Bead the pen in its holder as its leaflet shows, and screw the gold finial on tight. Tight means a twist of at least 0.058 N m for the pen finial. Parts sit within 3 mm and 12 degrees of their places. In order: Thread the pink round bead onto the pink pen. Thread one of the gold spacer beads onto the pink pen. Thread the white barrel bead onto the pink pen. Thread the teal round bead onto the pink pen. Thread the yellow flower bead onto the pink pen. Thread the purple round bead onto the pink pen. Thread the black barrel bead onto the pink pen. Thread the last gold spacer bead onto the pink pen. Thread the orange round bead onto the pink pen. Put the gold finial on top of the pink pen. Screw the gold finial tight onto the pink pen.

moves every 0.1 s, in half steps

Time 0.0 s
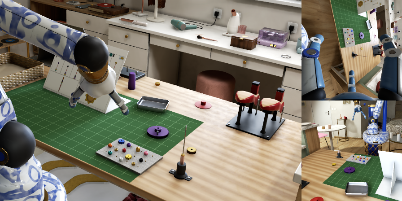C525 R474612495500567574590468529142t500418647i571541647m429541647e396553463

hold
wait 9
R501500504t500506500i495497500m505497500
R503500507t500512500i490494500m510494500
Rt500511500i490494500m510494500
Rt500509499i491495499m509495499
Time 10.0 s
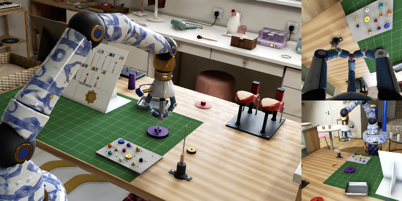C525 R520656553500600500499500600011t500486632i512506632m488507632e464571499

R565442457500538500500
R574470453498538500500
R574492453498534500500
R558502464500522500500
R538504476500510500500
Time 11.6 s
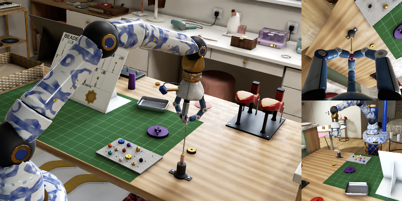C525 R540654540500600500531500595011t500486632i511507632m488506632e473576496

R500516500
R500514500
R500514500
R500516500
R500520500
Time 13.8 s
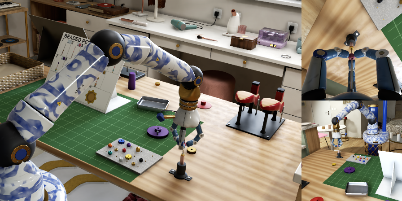C525 R540677540500600500531500595015t500484632i514507633m486508633e477582500

R500486500t500498500i502501500m498501500
R500472500i502501500e490490502
R500448500500498500500t500499501
R500426500500496500500t500500501i499500500m501500500
R500408500500488500500i500500501m501500500
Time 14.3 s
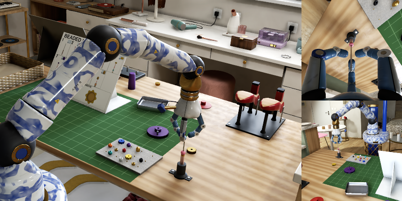C525 R540669540500600500530500595020t500482632i516508632m484509632e474578499

R493404503500482500500
R467420515498478500500
R439444531498478500500
R421474540500478500500
R412500545500480502500m499500500
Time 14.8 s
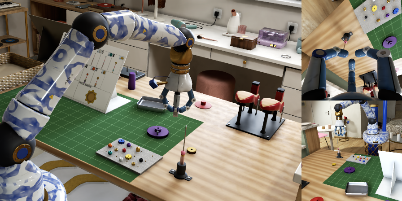C525 R528648546501600500511500599019t500482632i516509633m485509632e466570496

R412522545500480502500
R417540542500478502500
R423554539500478500500
R427562537500478500500
R432568536500478502500
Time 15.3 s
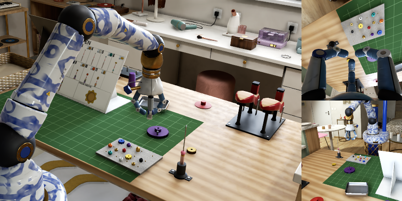C525 R507660557500600500490500600020t500482632i516509633m484509632e457567500

R434572534500480502500
R436574533500480500500
R434574532500478500500
R439574531502478500500
R441576529502478500500
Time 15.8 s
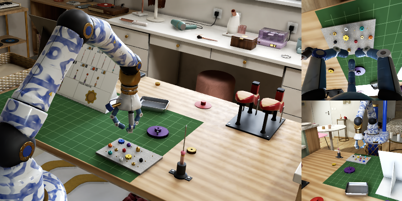C525 R489680566500600500471500596020t500482632i516509633m484509632e455573508

R450578525500480500500
R461576518500484500500
R478562511502490500500
R491542505
R498520500
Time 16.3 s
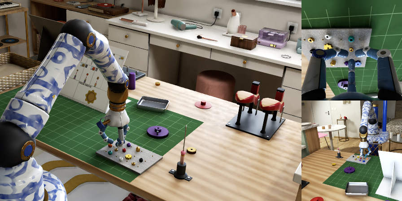C525 R481698571500600500459500591020t500482632i516509633m484509632e455581516

hold
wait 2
R500500500
hold
hold
R504508501
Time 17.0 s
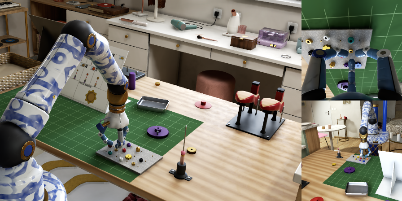C525 R480699571500600500459500591020t500482632i516509633m484509632e455581516

R506516501
R504522501
R500526498
R500522498
R500516500t500503500i497499499m502499500
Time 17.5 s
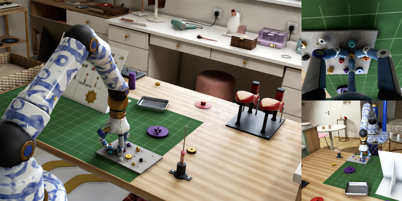C525 R481705570500600500459500591019t500482632i516508633m484509632e457585518

R500510500t500505500i495498499m504498500
R500508500i496498500
Rt500503501i496498501m504498501
Rt500503501i497498501m504498501
Rt500501499i497498498m503498498
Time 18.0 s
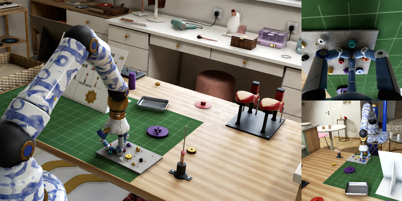C525 R481705571500600501459499591010t500487632i511506632m488507633e457585519

Rt500507494i488494490m511493490
Rt500513489i481490482m518489482
Rt500514489i481489482m519489482
R500502500t500513491i482489484m519490484
R500496500t500512492m519491485
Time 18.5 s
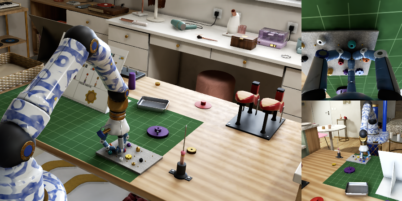C525 R481706571500600500459500591006t500489629i510505629m489505629e457585519

R500488500i482490485
R502472498
R507456495500502500500
R522436487500512500500
R540420480498522500500
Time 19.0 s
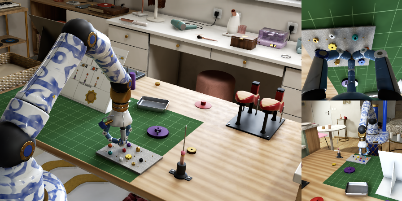C525 R485694569500600500465500594006t500489629i510505630m489505630e456580515

R553414474498526500500
R559416469500528500500
R566418466500528500500
R568420466500528502500
R566422466498528502500
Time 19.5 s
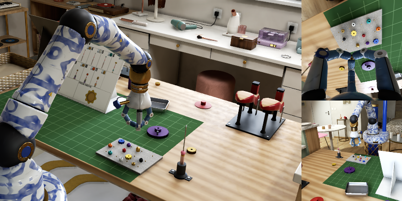C525 R501671560500600501491499600006t500489629i510505630m489505630e458571504

R568422466498528500500
R573426463500526500500
R577432461500528500500
R584446456500528500500
R588462455498528500500
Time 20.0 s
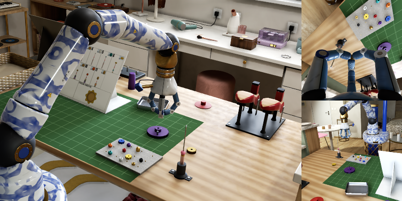C525 R522654549500600500517500599006t500489629i510505630m489505630e462568498

R592482454498526500500
R588496455500524500500
R566504466500516500500
R544504476i482489485m520492485
R522502489
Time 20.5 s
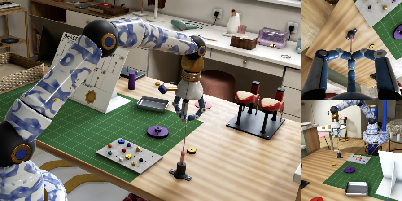C525 R540653540499600500531500595006t500489629i510505630m490505630e473575497

R507500497500500498500
hold
hold
R500500500i480491484m518490485
hold
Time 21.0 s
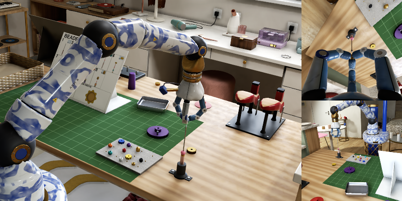C525 R540653540500600500531500595006t500489630i511504630m491506630e473575496

hold
R500512500
R500524500
R500522500
R500516500
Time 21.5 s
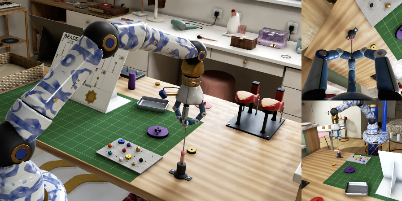C525 R540657540500600500531500595006t500489630i510504630m490506630e474576497

R498514500
R498516500
R500520500
R500526500
R500538500
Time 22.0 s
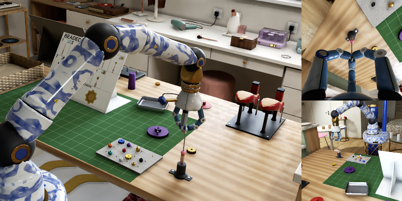C525 R540663540500600500531500595006t500489630i510504630m490506630e474577498

R500546500
R500548498i480492483
R500548498
R500540500
R500532500
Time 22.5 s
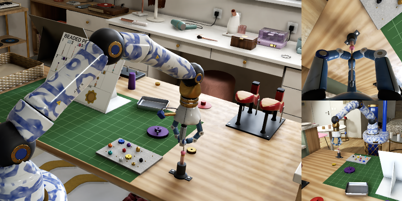C525 R540675540500600500531500595006t500489630i510505630m490506630e477581500

R500516500
hold
hold
R500500500t500509494i484493488m514492489
R500502500t500503498i494497497m506497497
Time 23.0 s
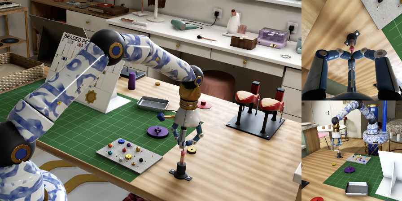C525 R540677540500600500531500595006t500489630i510505630m490505630e477582500

Rt500499500i500499500m501500500
Ri501500500m500501500
Rt500499499i501501499m499501499
Rt500498499i501501499m499501499
hold
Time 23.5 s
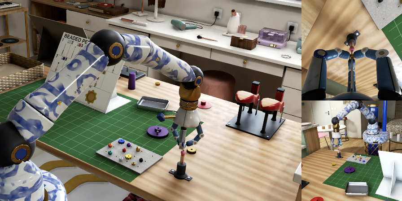C525 R540677540500600500531500595012t500486630i512506631m488507631e477582500

R500498500
R500486500t500499501i501501500m499501500
R500470500t500498502i502501501m498501501
R498446500500504500500t500498502i502502501
R498424500500510500500t500498502i502501502
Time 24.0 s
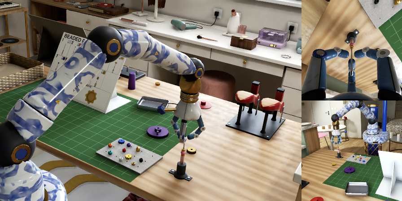C525 R540668540500600500533500594016t500484631i514508631m486508631e476579499

R498408500500516500500i501501501m499501501
R491402503500522500500
R462420510500526502500e460468500
R430446520500528502500
R409478524500528500500
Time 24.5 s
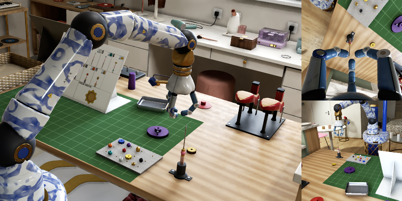C525 R529648543501600500553499585018t500483632i515508632m485509632e466570497

R403506525500526500500
R407532524500526502500
R416552521500526502500
R424566521500526502500
R430574518500526502500
